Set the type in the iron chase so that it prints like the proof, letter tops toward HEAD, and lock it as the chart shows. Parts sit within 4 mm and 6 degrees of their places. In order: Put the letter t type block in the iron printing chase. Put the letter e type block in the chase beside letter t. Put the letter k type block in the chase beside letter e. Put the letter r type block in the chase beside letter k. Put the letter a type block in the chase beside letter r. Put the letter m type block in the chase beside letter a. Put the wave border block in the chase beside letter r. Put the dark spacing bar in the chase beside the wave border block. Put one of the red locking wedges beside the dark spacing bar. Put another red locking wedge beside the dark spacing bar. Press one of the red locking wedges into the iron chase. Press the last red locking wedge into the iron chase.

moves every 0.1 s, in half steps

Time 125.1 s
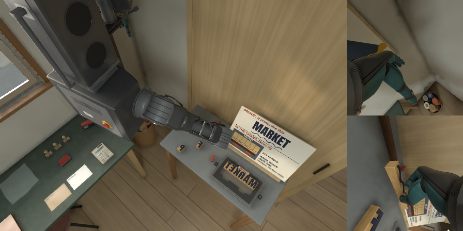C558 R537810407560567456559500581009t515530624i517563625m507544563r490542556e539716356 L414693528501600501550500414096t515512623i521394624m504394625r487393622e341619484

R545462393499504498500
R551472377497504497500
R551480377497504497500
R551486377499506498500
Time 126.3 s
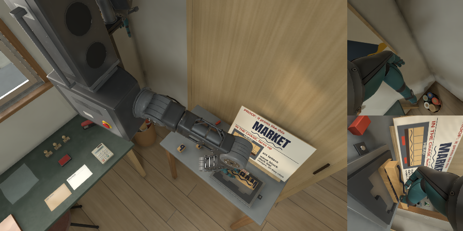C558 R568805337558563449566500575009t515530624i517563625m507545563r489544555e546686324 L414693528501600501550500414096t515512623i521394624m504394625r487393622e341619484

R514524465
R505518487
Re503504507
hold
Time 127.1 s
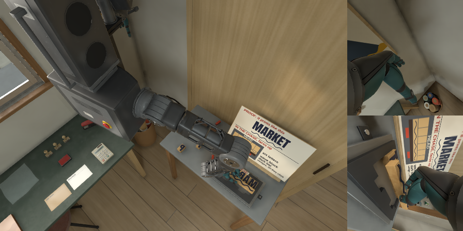C558 R570808332558563448567500574009t516530624i517563625m507545563r489544555e546689325 L414693528501600501550500414096t515512623i521394624m504394625r487393622e341619483

R499516498501500497500
R498530496502498495500
R497534497502498495500
R497524499
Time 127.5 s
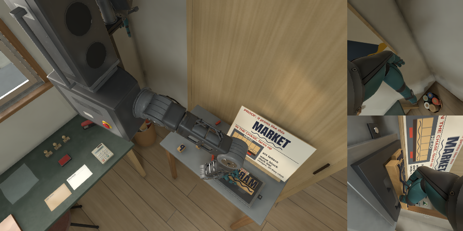C558 R570813332560562449566497575009t516530624i517563625m507545563r489544555e544694327 L414693528501600501550500414096t515512623i521394624m504394625r487393622e341619483

R497514503
R494506507
R495502504501500502500
R499502503
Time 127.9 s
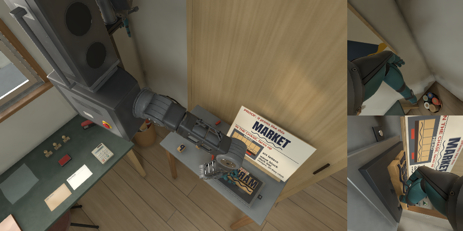C558 R569815333560562449566497575009t516530624i517563625m507545563r489544555e544696328 L414693528501600501550500414096t515512623i521394624m504394625r487393622e341619483

R502504499504500505500
R501506497507500506500
R499504494504500505500
R497504495t502514496i501486496
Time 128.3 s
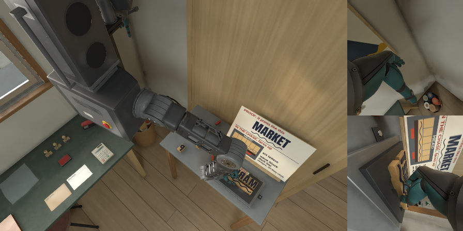C558 R569816332558565451566497575009t516530624i517563625m507545563r489544555e544696327 L414693528501600501550500414096t515512623i521394624m504394625r487393622e341619483

R498504496t500505499i500495499
Rt500499500i500501500
Rt501498500i501502500
R501500497t501498500
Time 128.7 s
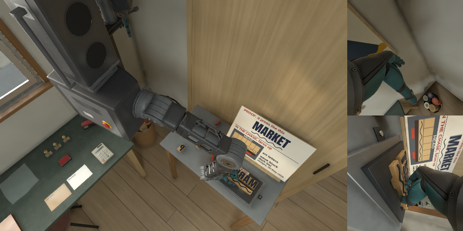C558 R569816332558565451566497575012t516528624i516565625m507545563r489544555e544696327 L414693528501600501550500414096t515512623i521394624m504394625r487393622e341619483

hold
R499500498502500499500
R498498496510500493500
R496496495519500484500
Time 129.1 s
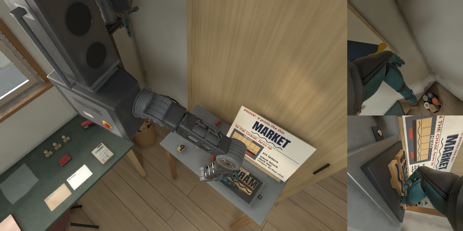C558 R569816331560566454566491575013t516528624i517566625m507545563r489544555e544696327 L414693528501600501550500414096t515512623i521394624m504394625r487393622e341619483

R495494494529500473500
R495496498534500469500
R500498504525500477500m500500501r500499501
R509500514
